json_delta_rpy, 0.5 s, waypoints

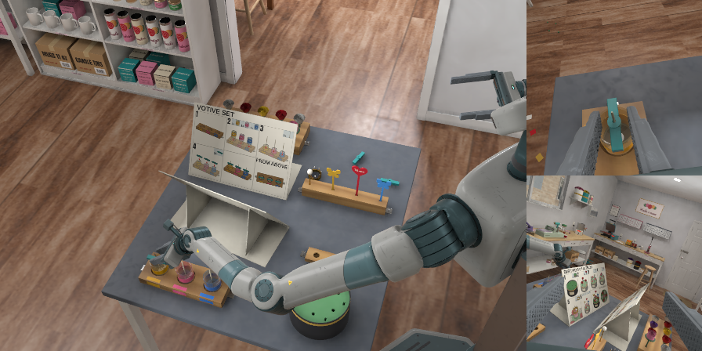R 440 -243 513, 53 84 -8, 84 -51 18, 128. L 738 727 106, 56 42 -71, 60 -80 0, 34. Base. Camera -363 887 1634, 59 -31 -75, -53 -84 -6

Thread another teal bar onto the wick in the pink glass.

{"right": {"position": {"x": -0.6, "y": 0.1, "z": 0.1}, "rotation": {"roll": 0.0, "pitch": -0.1, "yaw": 0.0}}, "left": {"position": {"x": -72.4, "y": -55.7, "z": 58.9}, "rotation": {"roll": 0.1, "pitch": -0.1, "yaw": -1.6}}}
